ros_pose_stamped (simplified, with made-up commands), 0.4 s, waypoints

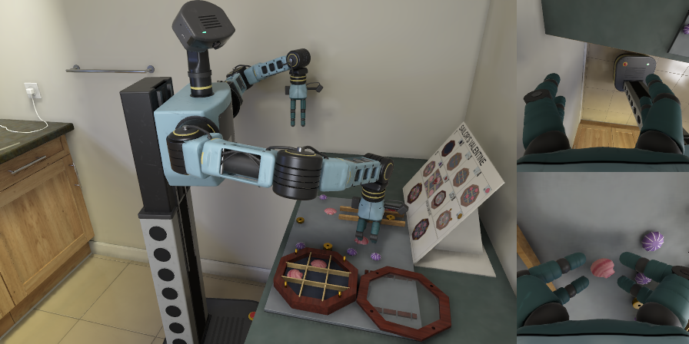R 525 -130 24, 0 0 -100, -30 -96 0, 38, tips 19 -27 111, 19 27 111, -19 27 112, -19 -27 111. L 322 360 221, 0 0 -100, 0 -100 0, 112, tips 19 66 131, 19 -66 131, -19 -66 131, -19 66 131. Base. Camera 330 -999 662, -11 89 -44, 99 11 -4
right_pose: {position: {x: 0.5245, y: -0.1304, z: 0.0239}, orientation: {x: -0.989, y: 0.150, z: 0.001, w: 0.001}}
right_gripper: {position: 0.0379}
right_thumb: {thumb_x: 0.0186, thumb_y: -0.0271, thumb_z: 0.1114}
right_index: {index_x: 0.0186, index_y: 0.0270, index_z: 0.1114}
right_middle: {middle_x: -0.0186, middle_y: 0.0272, middle_z: 0.1115}
right_ring: {ring_x: -0.0186, ring_y: -0.0268, ring_z: 0.1111}
left_pose: {position: {x: 0.3217, y: 0.3602, z: 0.2210}, orientation: {x: -1.000, y: 0.000, z: 0.000, w: 0.001}}
left_gripper: {position: 0.1117}
left_thumb: {thumb_x: 0.0188, thumb_y: 0.0658, thumb_z: 0.1309}
left_index: {index_x: 0.0186, index_y: -0.0660, index_z: 0.1311}
left_middle: {middle_x: -0.0186, middle_y: -0.0661, middle_z: 0.1311}
left_ring: {ring_x: -0.0186, ring_y: 0.0662, ring_z: 0.1310}
base: {forward: 0.0000, left: 0.0000, turn_left: 0.000}

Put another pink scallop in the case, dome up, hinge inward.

right_pose: {position: {x: 0.5248, y: -0.1323, z: 0.0019}, orientation: {x: -0.989, y: 0.150, z: 0.001, w: 0.001}}
right_thumb: {thumb_x: 0.0185, thumb_y: -0.0265, thumb_z: 0.1110}
right_index: {index_x: 0.0186, index_y: 0.0274, index_z: 0.1111}
right_middle: {middle_x: -0.0186, middle_y: 0.0272, middle_z: 0.1114}
right_ring: {ring_x: -0.0186, ring_y: -0.0278, ring_z: 0.1119}
left_pose: {position: {x: 0.3216, y: 0.3597, z: 0.2205}, orientation: {x: -1.000, y: 0.000, z: -0.001, w: -0.001}}
left_gripper: {position: 0.1115}
left_thumb: {thumb_x: 0.0189, thumb_y: 0.0659, thumb_z: 0.1309}
left_index: {index_x: 0.0186, index_y: -0.0659, index_z: 0.1318}
left_ring: {ring_x: -0.0186, ring_y: 0.0661, ring_z: 0.1310}
base: {forward: 0.0000, left: -0.0001, turn_left: 0.000}
